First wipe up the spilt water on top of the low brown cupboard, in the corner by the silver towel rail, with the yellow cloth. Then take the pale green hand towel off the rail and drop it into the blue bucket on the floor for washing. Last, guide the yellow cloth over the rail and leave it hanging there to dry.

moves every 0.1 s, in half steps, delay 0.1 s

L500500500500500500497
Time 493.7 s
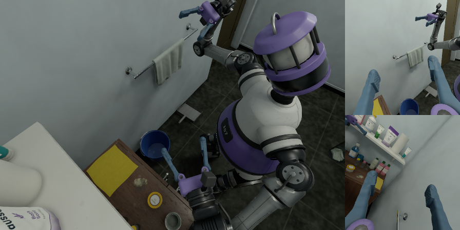C560 R512596404427507432436458564100e543667468 L503614290474507596596493527100e545685226

L491510500498494496500
L477524502497484490492
L461542506496472482500
L447560506493460477494
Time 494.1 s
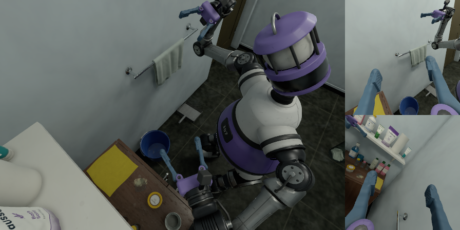C560 R512595404427507432436458564100e543667468 L500618291466510594593488535092e546685225

L436572505491454473500
L431578505491450469494e514504491
L429580505491448469500
L429580505490448469494
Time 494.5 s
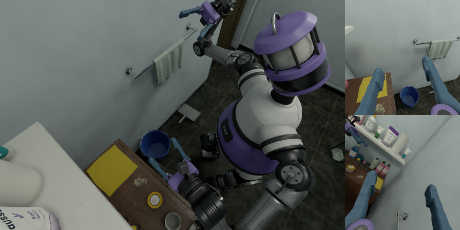C560 R512595404427507432436458564100e543667468 L485634292440526575570473566080e551687221

L430580503489446468500
L432580502489446468494
L433580504490446469500
L433580504491446469493e451498559
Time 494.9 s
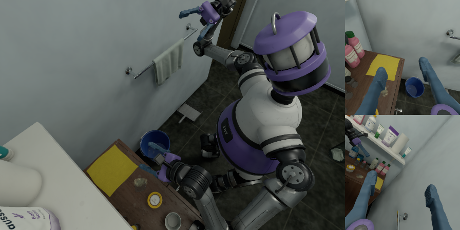C560 R512595404427507432436458564100e543667468 L470652292424547545531466589068e546685225

L434580506491446469500
L435582507489448468494e449476556
L436580506489448468500e447450541
L437580504491446467494e444436541
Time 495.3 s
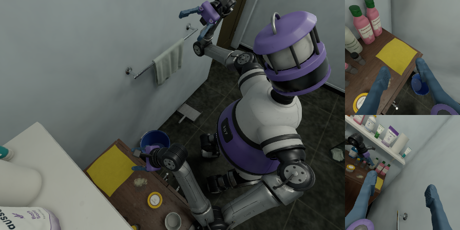C560 R512595404427507432436458564100e543667468 L455670294427568510486470594055e536683237

L439580503491446467500e445432551
L441580502489448468495e447430566
L448576503490450471500e454434576
L461570501491454473500e466442581
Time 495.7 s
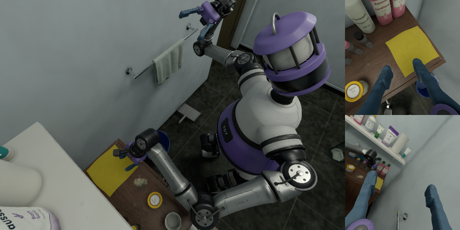C560 R512596404427507432436458564100e543667469 L441688294449583479444486582044e523669248

L468566498493462477500e475456586
L472562498497474484500e486480576
L478560500498486492500
L480562501499494498497
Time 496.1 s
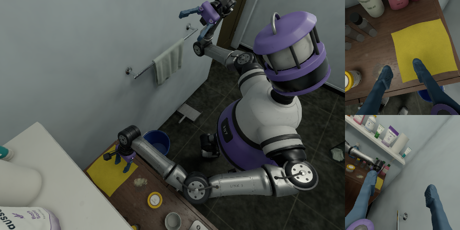C560 R512596404427507432436458564100e543667469 L434705293470588464423500564044e517660269

L482566500
L485568496
L489564496
L492552497
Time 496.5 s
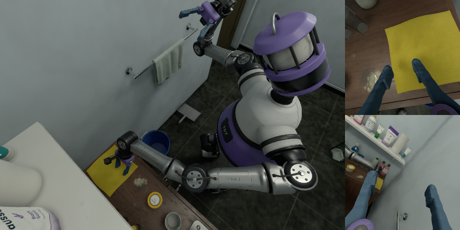C560 R512595404427507432436458564100e543667469 L431718293470588463423500564041e518663275

L497536499
L499516498
hold
hold
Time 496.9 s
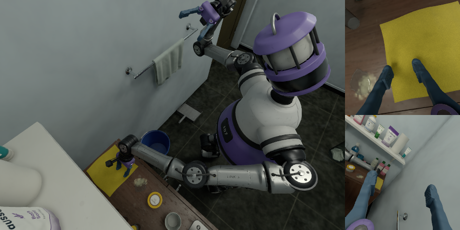C560 R512595404427507432436458564100e543667469 L430724292470588463423500564041e519665279

hold
L501502502
L504506503502502499500
L505508502
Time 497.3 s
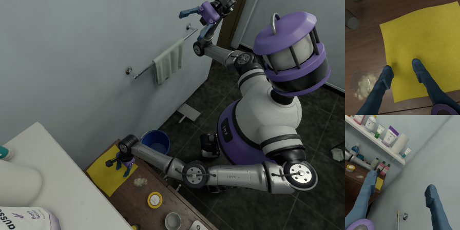C560 R512596404427507432436458564100e543667469 L430724292470588464423500564041e519665279

L505508502
L505510502
L503510501
L500510500
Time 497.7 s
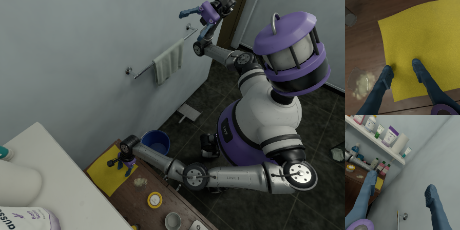C560 R512596404427507432436458564100e543667469 L431726293470588465424500565041e519667277

L500510500
L500508500
L500508500
L500500500
